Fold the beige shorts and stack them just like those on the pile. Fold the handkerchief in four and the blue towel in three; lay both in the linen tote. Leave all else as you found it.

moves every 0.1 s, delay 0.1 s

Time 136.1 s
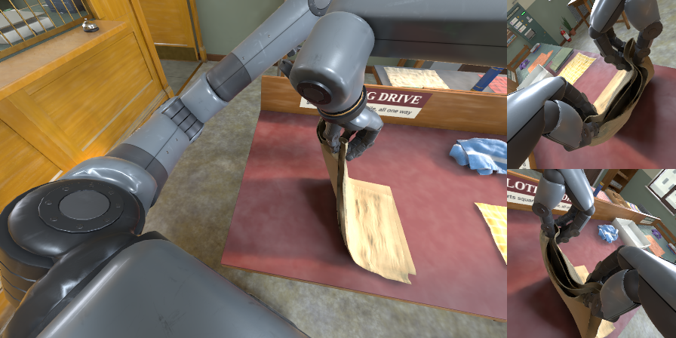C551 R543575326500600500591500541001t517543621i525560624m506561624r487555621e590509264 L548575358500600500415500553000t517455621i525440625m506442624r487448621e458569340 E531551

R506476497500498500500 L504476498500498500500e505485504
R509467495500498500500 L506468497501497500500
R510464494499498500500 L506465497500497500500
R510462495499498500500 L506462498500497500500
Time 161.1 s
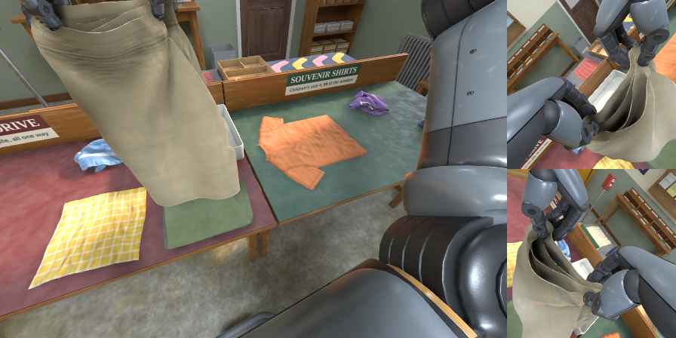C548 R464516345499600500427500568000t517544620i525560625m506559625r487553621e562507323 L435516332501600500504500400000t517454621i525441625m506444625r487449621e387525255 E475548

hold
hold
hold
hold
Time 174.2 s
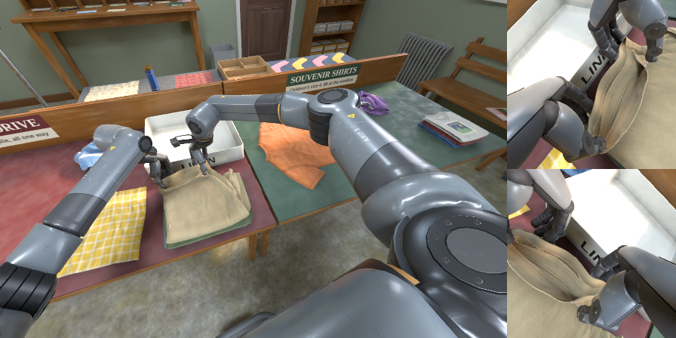C548 R453635373512594467449534579030t517523623i526570625m506569624r485569621e538556337 L423636362512594467489468406030t517477623i526430625m506430624r485431621e406589266 E475548

R500500501504500502500 L499500501504500501500
R500499502507500502500 L499499502507499503500
R499498503512500504500 L499498503511500504500
R499497503515500505500 L498498503514500505500
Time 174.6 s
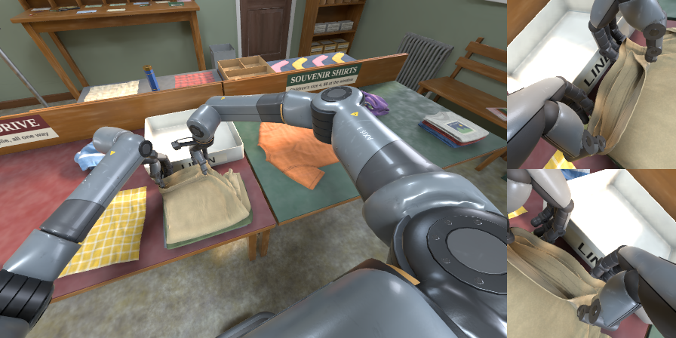C548 R453636374509596474449527582029t517524623i526570625m506569624r485570621e540555337 L422636363509596475490475404029t517476623i526430625m506430624r485431621e405590263 E475548

R499497503513500505500e506485501 L498498503513500505500
R499498503510500504500 L499498502511500504500
R499498503509500504500 L499499502510500503500
R499499503510500504500 L498500503510500503500
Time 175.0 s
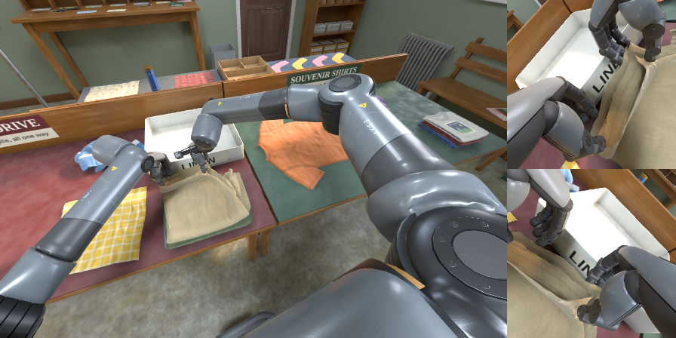C548 R452635376502600493448507585029t517524623i526570625m506569624r485570621e543550338 L421635365502600493491493401029t517476623i526430625m506430624r485430621e403595257 E475548

R499498504513500504500 L498499504512500505500
R499497504514500504500 L498497504514500505500
R500496503512500504500 L498496503512500504500
R500495503508500503500 L498496501508500503500
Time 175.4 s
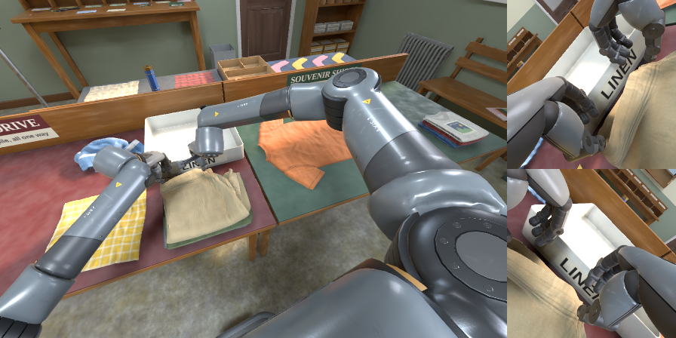C548 R452634379496599511447489584029t517524623i526570625m506569624r485570621e544547338 L420634367496599511491511401029t517475623i526430625m506430624r485430621e402599251 E475548

R501492502 L498493500
R503488502500501500500 L497488500500499500500
R504481502498501499500 L496481499498498499500
R505476502497501499500 L495476499497497498500
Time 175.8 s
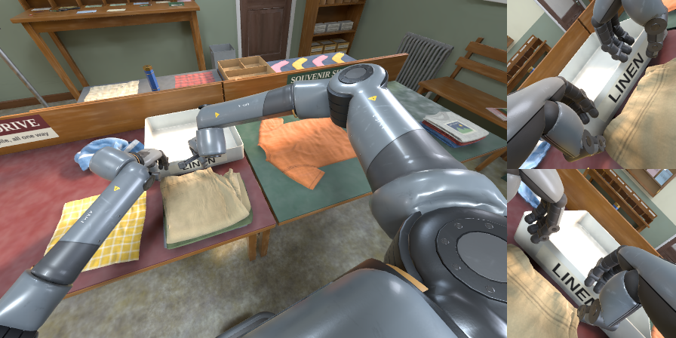C548 R452630380494599515448484584029t517524623i526570625m506569624r485570621e546546337 L419630368494599515492515401029t517475623i526430625m506430624r485430621e402600249 E475548

R506473502496501499500 L494473499497496498500
R506472502496502499500 L494472498497496498500
R505474502497502499500 L495474498497497499500e493487507
R504478501497501499500 L496478499497497499500
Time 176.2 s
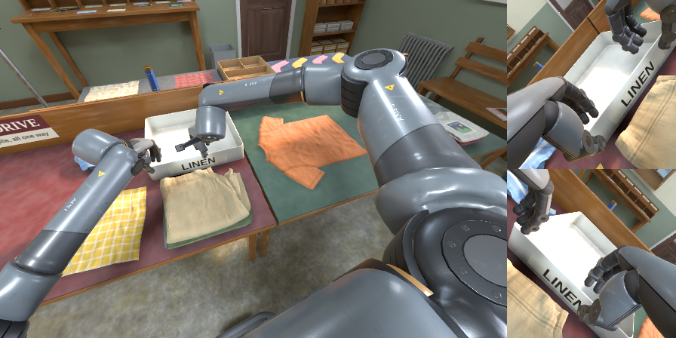C548 R455618381496599510450489586029t517524623i526570625m506569624r485570621e550540337 L416618367497599511497511401029t517476623i526430625m506430624r485430621e399596251 E475548

R502487501 L497487499
R501496501
hold
hold
R503505495495502503500
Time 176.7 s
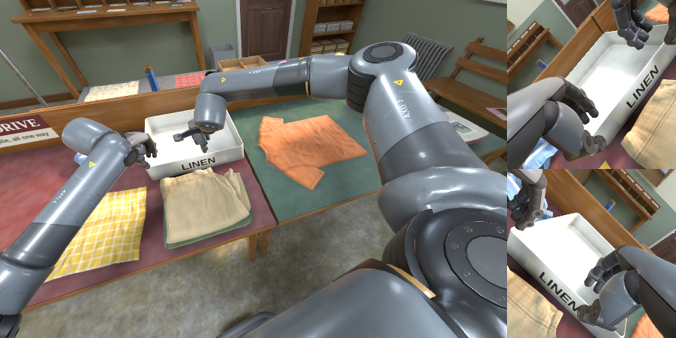C548 R456614381497600508450491586029t517524623i526570625m506569624r485570621e551537336 L416614366497600509499509400029t517476623i526430625m506430624r485430621e398593253 E475548

R507510489490504506500
R510513486488505507500
R510514485488505507500
R510515484488506507500
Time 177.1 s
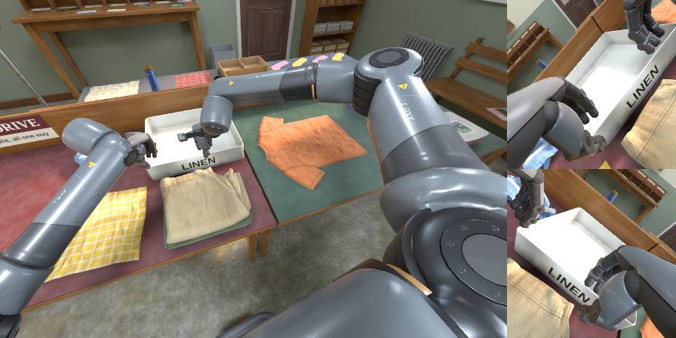C548 R458617377490599497455498589029t517524623i526570625m506569624r485570621e556540336 L416614367497600509499509400029t517476623i526430625m506430624r485430621e398593253 E475548

R510516484488505508500 L500499500
R510518485488505508500
R509519487488505507500
R508519491488505507500
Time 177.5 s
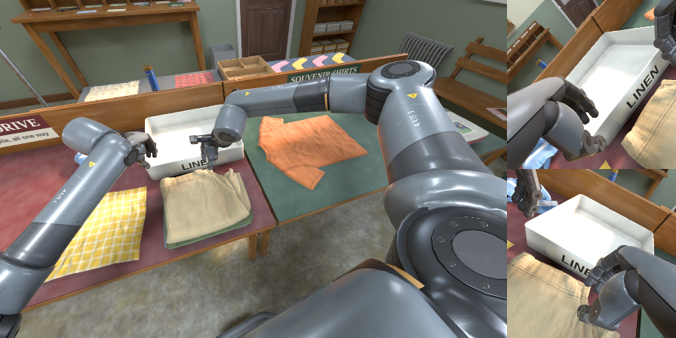C548 R462624369478596481462510592029t517524623i526570625m506569624r485570621e563544335 L416614367497600509499509400029t517476623i526430625m506430624r485430621e398593253 E475548

R506520496489505507500
R504524499493503504500
R502527499
R501525500
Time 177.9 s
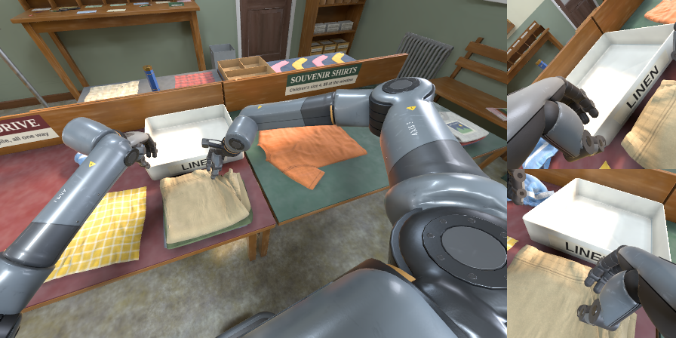C548 R464633366468589468467521592029t517524623i526570625m506569624r485570621e566551334 L416614367497600509499509400029t517476623i526430625m506430624r485430621e398593253 E475548

R501520500
R504512501
R508504502
R511501503
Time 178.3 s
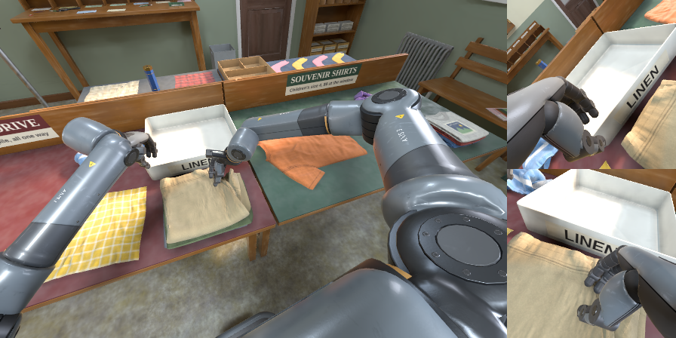C548 R465642366468589468467521592029t517524623i526570625m506569624r485569621e565555335 L416614367497600509499509400029t517476623i526430625m506430624r485430621e398593253 E475548

R514500504
R516500504 L500500500
R517500504
R517500504
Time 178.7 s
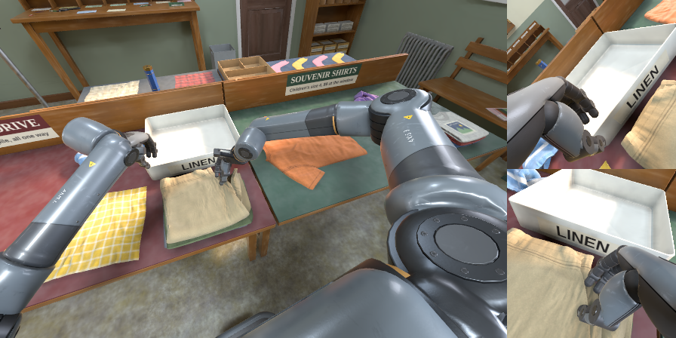C548 R471642368468589468467521592029t517524623i526570625m506569624r485569621e569554333 L416614367497600509499509400029t517476623i526430625m506430624r485430621e398593253 E475548

R517500505
R516501504
R516501504
R517502504
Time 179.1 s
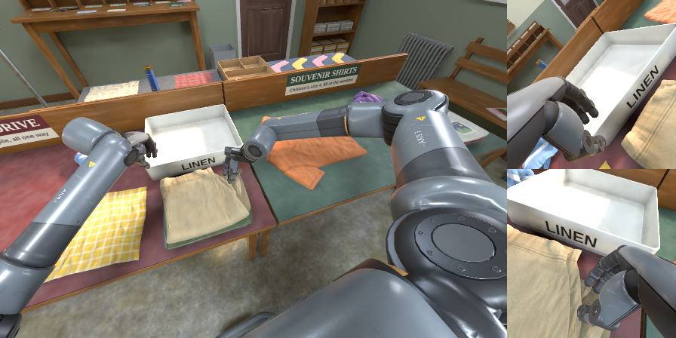C548 R478642370468589468467521592029t517524623i526570625m506569624r485569621e574554331 L416614367497600509499509400029t517476623i526430625m506430624r485430621e398593253 E475548

R517502505
R517502505
R516502504
R514502503
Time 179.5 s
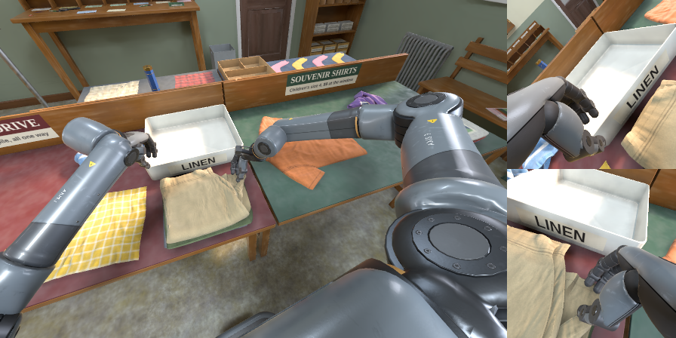C548 R485643372468589468467521592029t517524623i526570625m506569624r485569621e579554329 L416614367497600509499509400029t517476623i526430625m506430624r485430621e398593253 E475548

R512500502
R509493502
R507484502
R506474501
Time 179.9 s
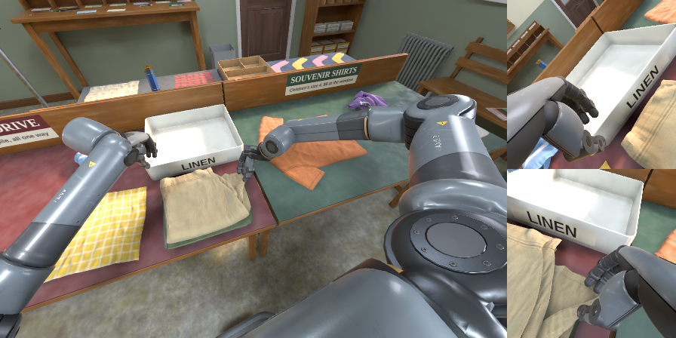C548 R491642373468589468467521592029t517524623i526570625m506569624r485569621e582554327 L416614367497600509499509400029t517476623i526430625m506430624r485430621e398593253 E475548

R506467500e510481493
R505465500e510482493
R505469500e509486493
R503482500e505492496
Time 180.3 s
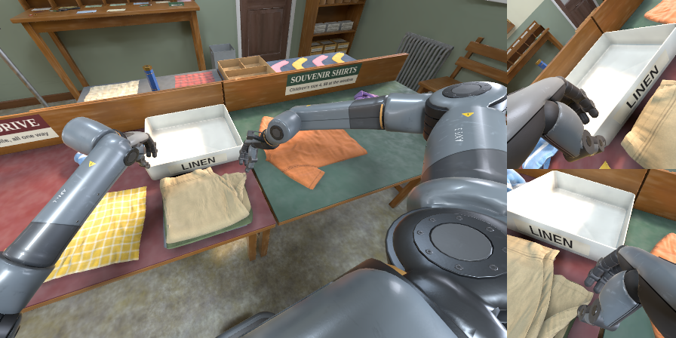C548 R493629374468590469467521592029t517524623i526570625m506569624r485570621e587547324 L416614367497600509499509400029t517476623i526430625m506430624r485430621e398593253 E475548

Re501497499
hold
hold
hold
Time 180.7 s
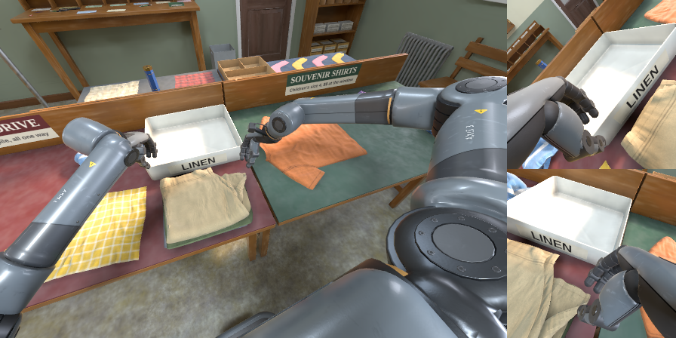C548 R494625374468589468467521592029t517524623i526570625m506569624r485570621e588545323 L416614367497600509499508400029t517476623i526430625m506430624r485430621e398593253 E475548

hold
R499499499
hold
hold
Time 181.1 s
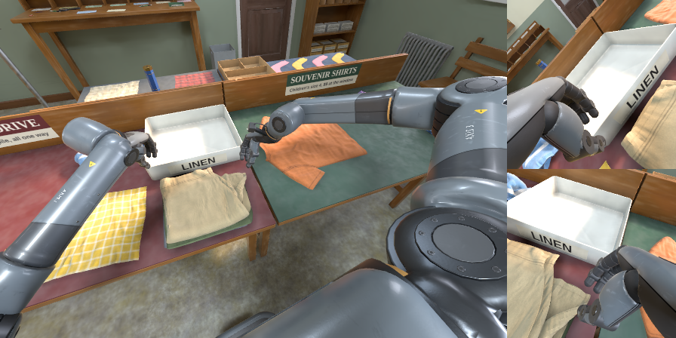C548 R494625374468589468467521592029t517524623i526570625m506569624r485570621e588545323 L416614367497600509499509400029t517476623i526430625m506430624r485430621e398593253 E475548

hold
R501497493503501497500t500494500i501506500m500506500r499506500 L509501493499498500500t499507500i501494500m500494500r499494500
R503495486506502494500t500493500m500507500r499507500 L518501485498496499500r499493500
R504493482507502492500 L523501480498496499500
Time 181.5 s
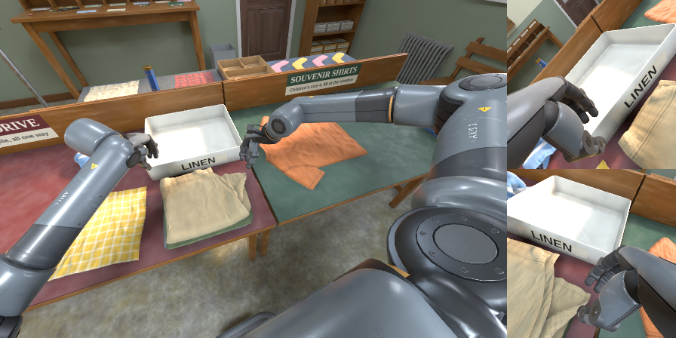C548 R494624372471591471469519593035t517521623i526573625m506572624r485573621e588543323 L418614364497600507501507400035t517479623i526427625m506427624r485427621e398593253 E475548

R505492480507502492500 L525501478498496499500
R505492480507503492500 L526502478498496499500
R504492480507503492500 L527502478498496499500
R504492479506502492500 L528502477498496499500
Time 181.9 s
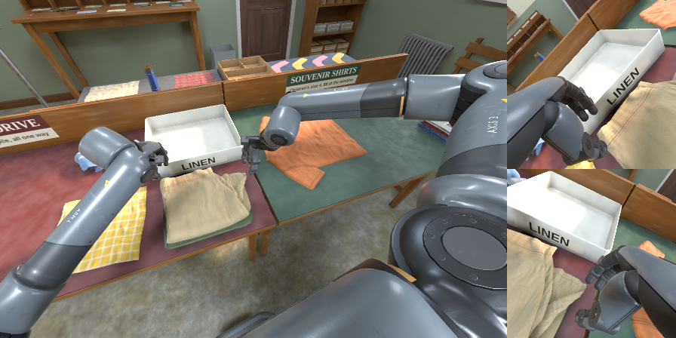C548 R497621364481597482474512596042t517517623i526576625m506576624r485576621e590538321 L429615355498600505508505400042t516482623i526424625m506424624r485424621e400598249 E475548

R504492479506502492500 L528502477498495499500
R504493479507502492500 L527502478498495500500
R504493480507502492500 L526502479498496500500
R504494482506503492500 L524502481498496499500
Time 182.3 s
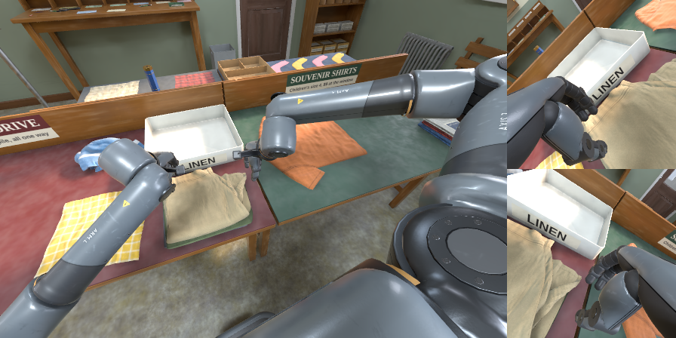C548 R499618355492599493478505597042t517517623i526576625m506576624r485576621e590535320 L441616345499600502515503401042t516482623i526424625m506424624r485424621e403602247 E475548

R503495485506502493500 L520501484498496499500
R501497491504501496500 L512501490
hold
hold
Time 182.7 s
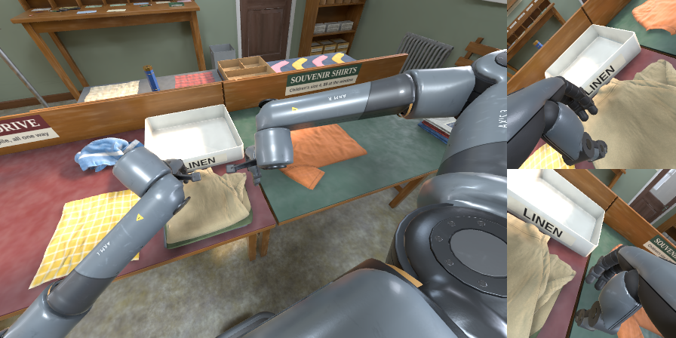C548 R500616350499600500481499598042t517517623i526576625m506576624r485576621e589534321 L448616340500600501519501402042t516482623i526424625m506424624r485424621e406605246 E475548

hold
hold
hold
B500500503
B501500510
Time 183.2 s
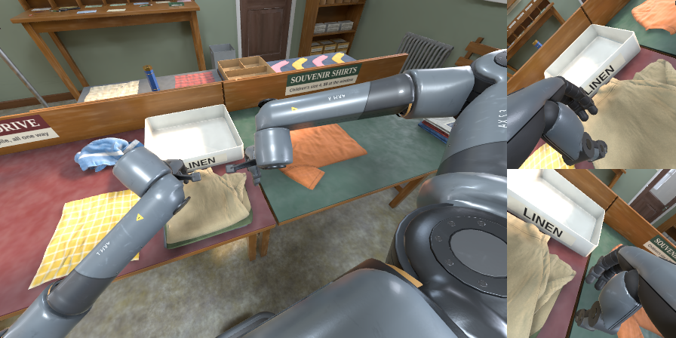C548 R500616350500600500481500598042t517517623i526576625m506576624r485576621e588534321 L448616340500600500519500402042t516482623i526424625m506424624r485424621e406605246 E475548

B501500518
B502500526
B502500532
R499500499 L499500499 B503500538
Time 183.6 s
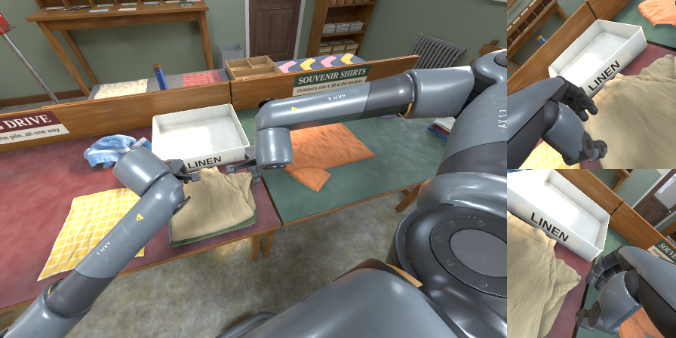C548 R500616350499600500481500598042t517517623i526576625m506576624r485576621e588534321 L448616340500600500519500402042t516482623i526424625m506424624r485424621e406605246 E475548

B503500544
R499500500 B503500550
L499500500 B503500555
B504500560
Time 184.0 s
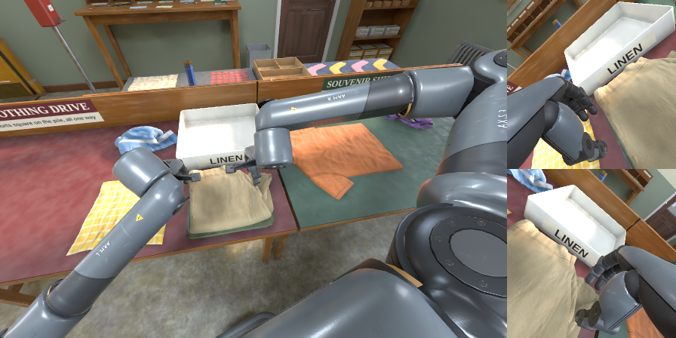C548 R500616350499600500481500598042t517517623i526576625m506576624r485576621e588534321 L448616339500600500519500402042t516482623i526424625m506424624r485424621e406605246 E475548

B505500565
L499500500 B505500570
R499500500 B505500574
B505500578
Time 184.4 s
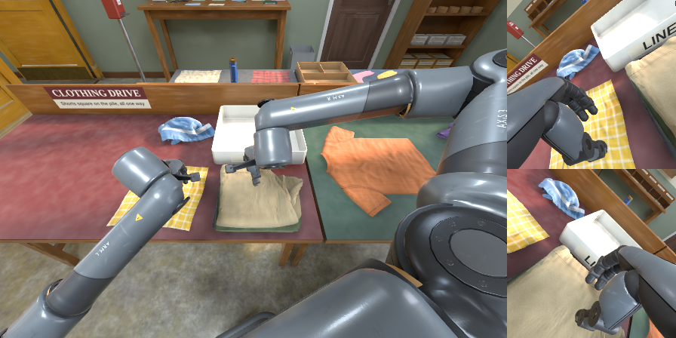C548 R500616350499600500481500598042t517517623i526576625m506576624r485576621e588534321 L448616339500600500519500402042t516482623i526424625m506424624r485424621e406605246 E475548

R499499499 B505500580
B506501582
L500499499 B506501584
B506501586
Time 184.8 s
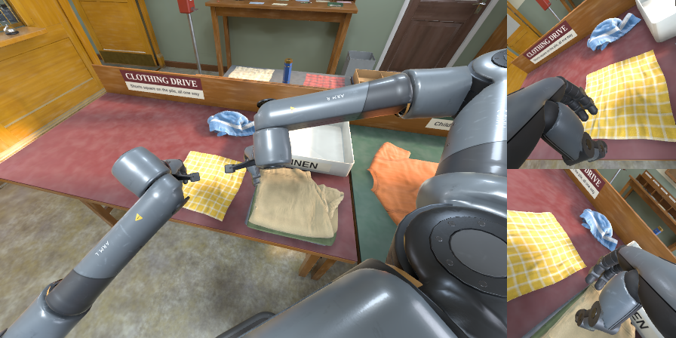C548 R500616350500600500481500598042t517517623i526576625m506576624r485576621e588534321 L447616339500600500519500402042t516482623i526424625m506424624r485424621e406605246 E475548

B506501586
B506501585
B505501584
B505501582
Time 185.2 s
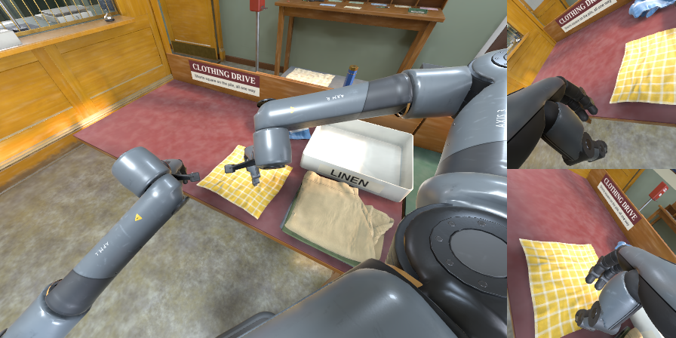C548 R500616350500600500481500598042t517517623i526576625m506576624r485576621e588534321 L447616339500600500519500402042t516482623i526424625m506424624r485424621e406605246 E475548

B506501580
B506501578
B505501575
B504501571
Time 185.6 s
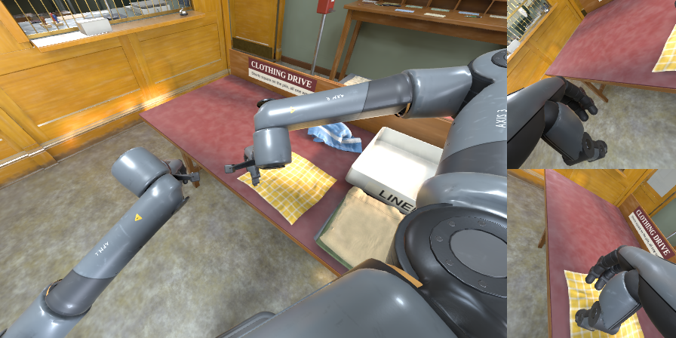C548 R500616350500600500481500598042t517517623i526576625m506576624r485576621e588534321 L447616339500600500519500402042t516482623i526424625m506424624r485424621e406605246 E475548

B504501566
B504501562
R501500500 B504501557
R501500500 B503501551
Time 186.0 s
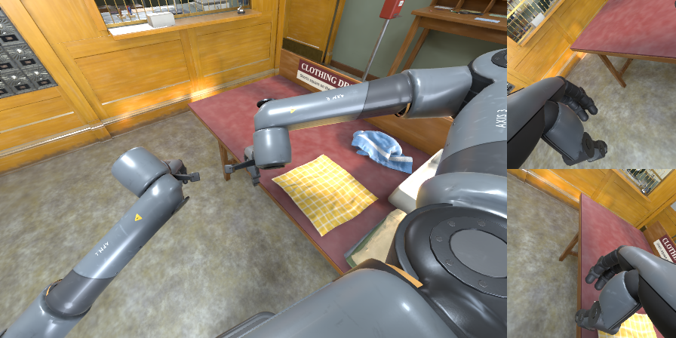C548 R500616350500600500481500598042t517517623i526576625m506576624r485576621e588534322 L448616339500600500519500402042t516482623i526424625m506424624r485424621e406605246 E475548

B503501545
L501500500 B503501539
B502501533
R501500500 L501500500 B501500526
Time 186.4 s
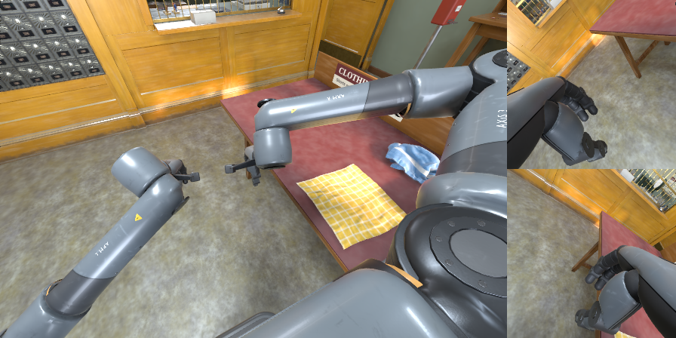C548 R500616350500600500481500598042t517517623i526576625m506576624r485576621e588534321 L448616339500600500519500402042t516482623i526424625m506424624r485424621e406605246 E475548

B501500520
B501500513
R501500500 L501500500 B501500506
B505500501
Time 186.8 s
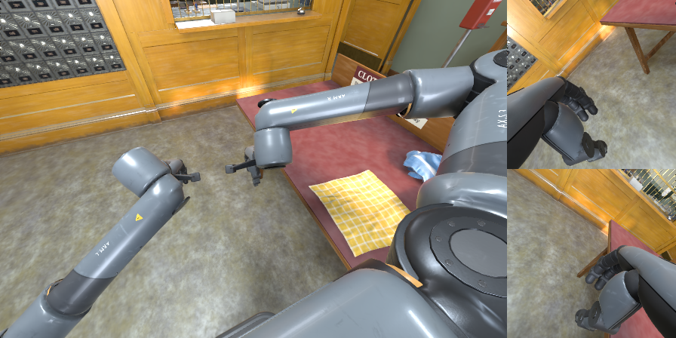C548 R500616350500600500481500598042t517517623i526576625m506576624r485576621e588534321 L448616339500600500519500402042t516482623i526424625m506424624r485424621e406605246 E475548

B515500500
B527500499
B539500497
B549500496
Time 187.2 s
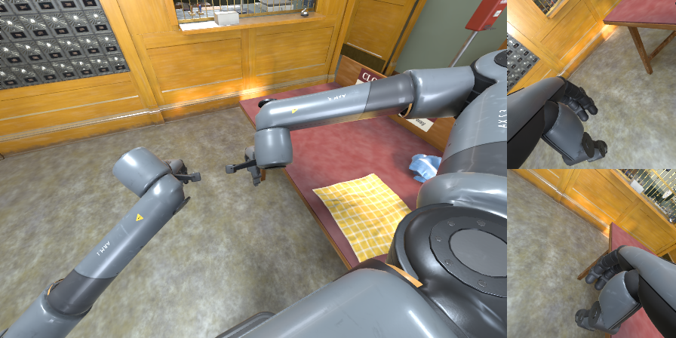C548 R500616351499600501481499598042t517517623i526576625m506576624r485576621e588534323 L448616340499600501519501402042t516482623i526424625m506424624r485424621e405606248 E475548

B557500497
B561500497
B564500498
B564500498
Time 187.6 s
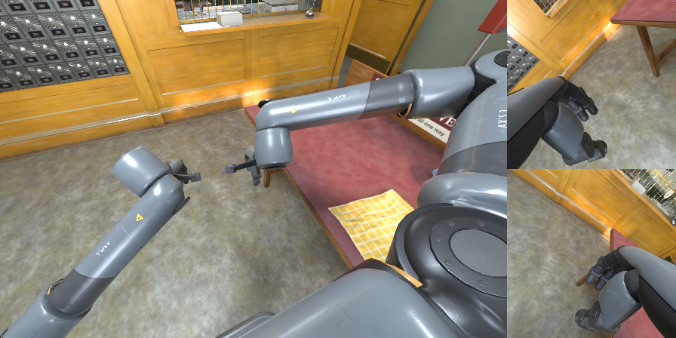C548 R500616350499600500481500598042t517517623i526576625m506576624r485576621e588534321 L448616339500600500519500402042t516482623i526424625m506424624r485424621e406605246 E475548

B560500498
B554499498
B547499499
B537500500
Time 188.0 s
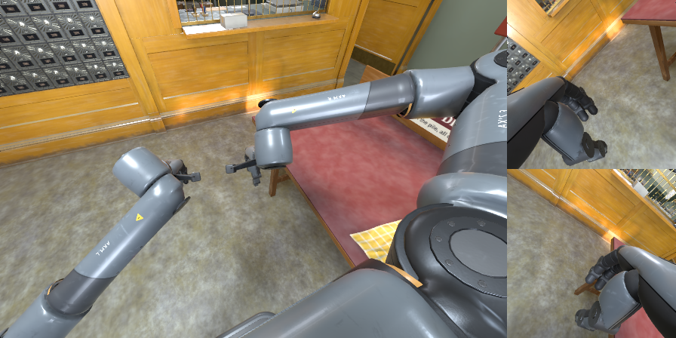C548 R500616350500600500481500598042t517517623i526576625m506576624r485576621e589534320 L448617339500600500519500402042t516482623i526424625m506424624r485424621e407605245 E475548

B526500501
B513500500
B504500498
B500500494
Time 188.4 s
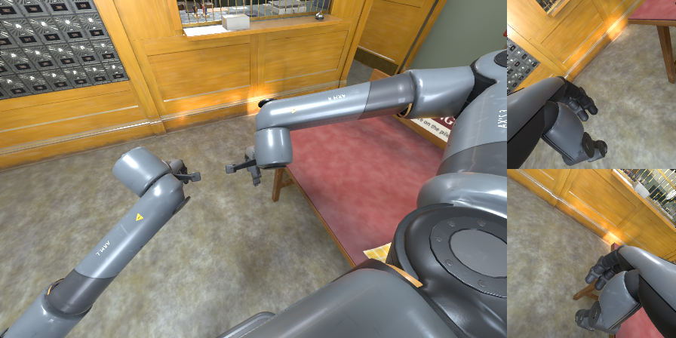C548 R500616350500600500481500598042t517517623i526576625m506576624r485576621e589534320 L448617339500600500519500402042t516482623i526424625m506424624r485424621e407605245 E475548

L502498498 B500500487
Le497498501 B502500478
R500501502 B503499471
B504499463
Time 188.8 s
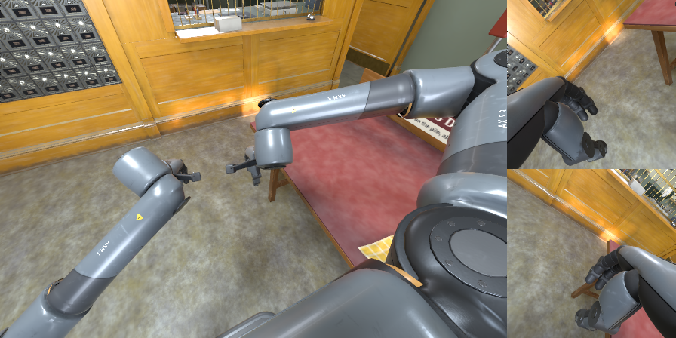C548 R500616350500600500481500598042t517517623i526576625m506576624r485576621e588534322 L448616340500600500519500402042t516482623i526424625m506424624r485424621e406605247 E475548

B504499457
R502499499 L502499499 B505499451
L502499500 B505499445
B506499439
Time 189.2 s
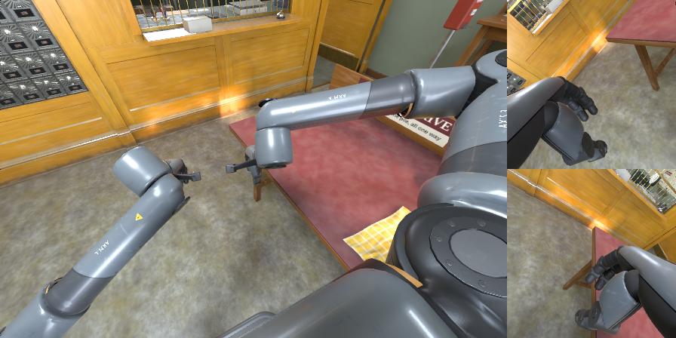C548 R500616350500600500481500598042t517517623i526576625m506576624r485576621e589534321 L448616340500600500519500402042t516482623i526424625m506424624r485424621e406605246 E475548

B507499434
R501500500 B507499430
R501500500500501500500 B507499426
B507499423
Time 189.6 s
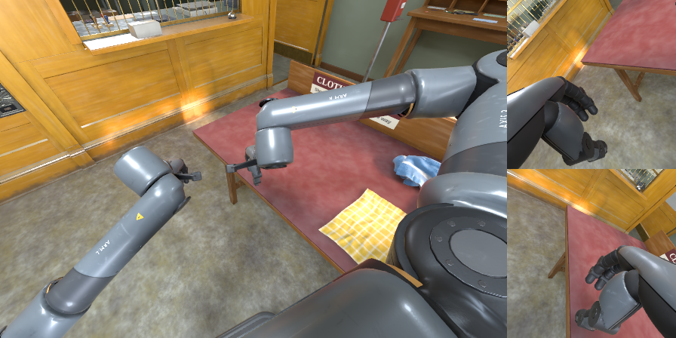C548 R501616350500600500481500598042t517517623i526576625m506576624r485576621e589534320 L448616340500600500519500402042t516482623i526424625m506424624r485424621e406605246 E475548

L501500500 B508499420
B508499418
B508499417
B508499416
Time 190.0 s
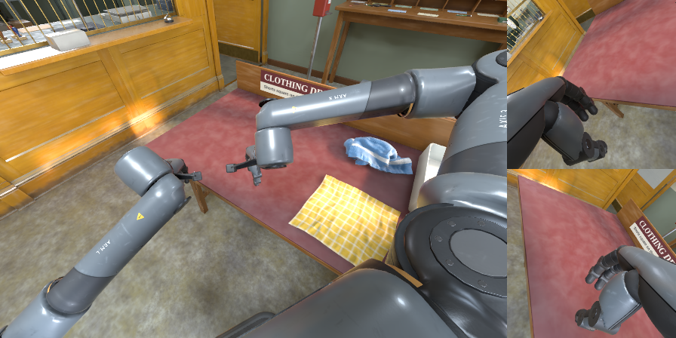C548 R501616350500600500482500598042t517517623i526576625m506576624r485576621e589534321 L449616340500600500519500402042t516482623i526424625m506424624r485424621e406605247 E475548

B508499416
B508499417
B508499418
B508499420
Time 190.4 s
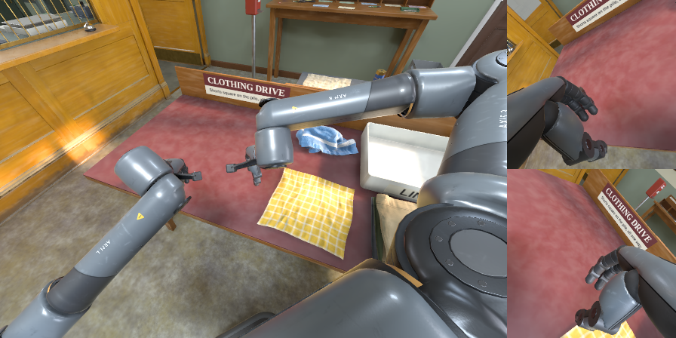C548 R501616350500600500482500598042t517517623i526576625m506576624r485576621e589534321 L448616340500600500519500402042t516482623i526424625m506424624r485424621e406605247 E475548

B507499423
B507499426
B506499430
B506499434
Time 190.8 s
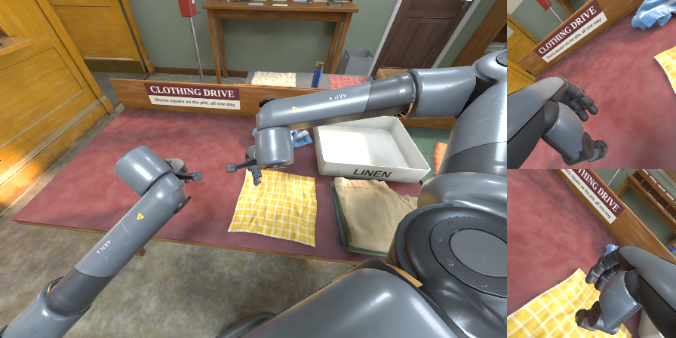C548 R501616350500600500482500598042t517517623i526576625m506576624r485576621e589534321 L448616340500600500519500402042t516482623i526424625m506424624r485424621e406605247 E475548

B506499439
B506499444
L499500499 B505499451
B504499457
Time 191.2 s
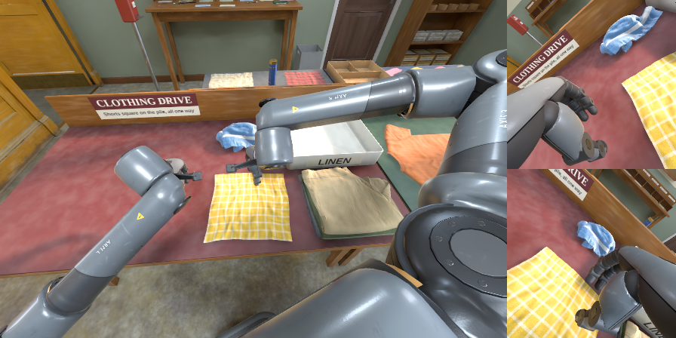C548 R501616350500600500482500598042t517517623i526576625m506576624r485576621e589534321 L448616340500600500519500402042t516482623i526424625m506424624r485424621e406605247 E475548

L499499499 B503499463
R499499499 B502499469
B502499476
L499500500 B501499483
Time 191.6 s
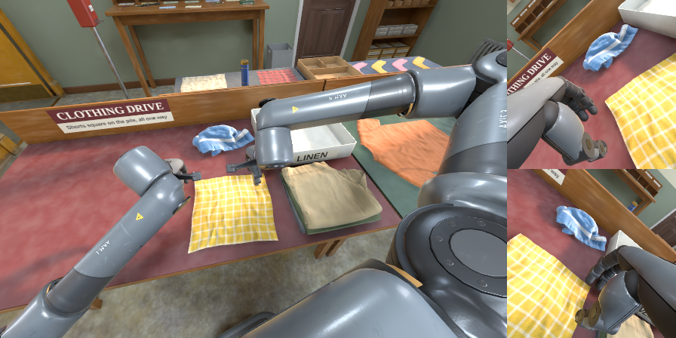C548 R500616350500600500482500598042t517517623i526576625m506576624r485576621e589534321 L448616340500600500519500402042t516482623i526424625m506424624r485424621e406605246 E475548

R498500500500499500500 B501499491
L499500499
hold
hold
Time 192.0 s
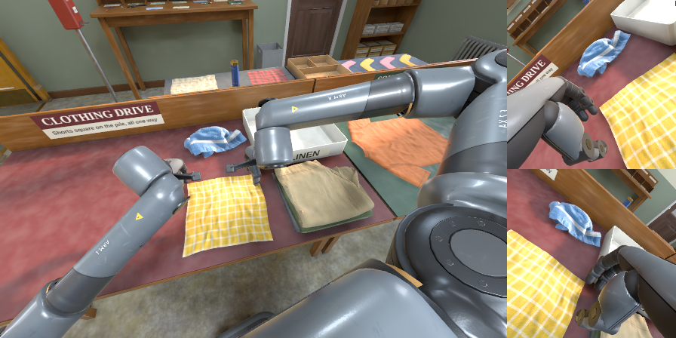C548 R500616350499600500481500598042t517517623i526576625m506576624r485576621e588534321 L448616340500600500519500402042t516482623i526424625m506424624r485424621e405605246 E475548

hold
L500500500
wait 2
B500500500 E507502
E527508
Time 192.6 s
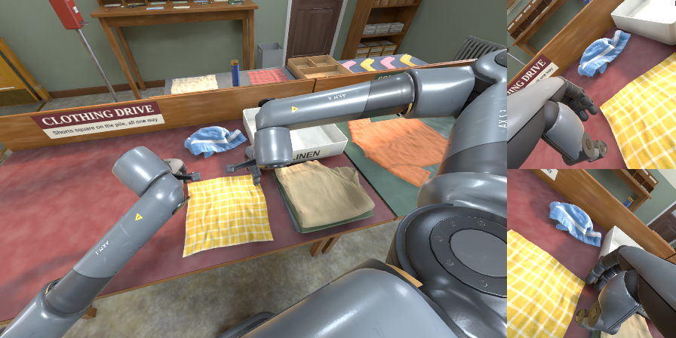C548 R500616350500600500481500598042t517517623i526576625m506576624r485576621e588534321 L448616340500600500519500402042t516482623i526424625m506424624r485424621e406605246 E475548

E552515
E566519
E558517
hold
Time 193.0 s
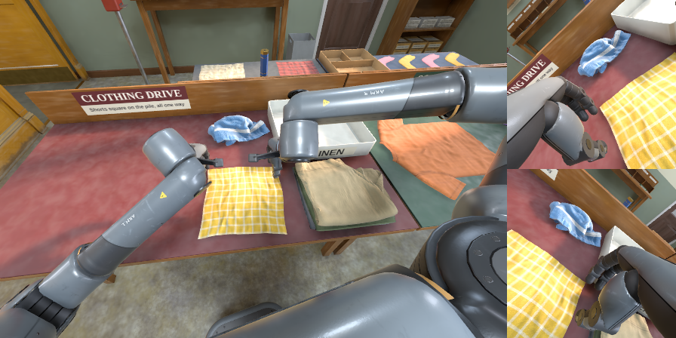C551 R520615349500600500498500600042t517517623i526576625m506576624r485576621e602533305 L467615347500600500502500400042t516482623i526424625m506424624r485424621e409604263 E485551

hold
hold
hold
hold
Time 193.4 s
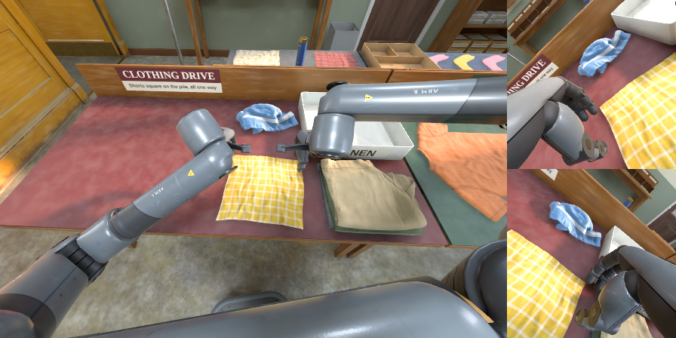C553 R534614346500600500510500599042t517517623i526576625m506576624r485576621e610533293 L481615351500600500490500401042t516482623i526424625m506424624r485424621e413603274 E492553

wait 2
R501514500 L501514500
R502529500 L502529501
R502539500501501500500 L502538501500501500500
R502542499 L503540501501501500500
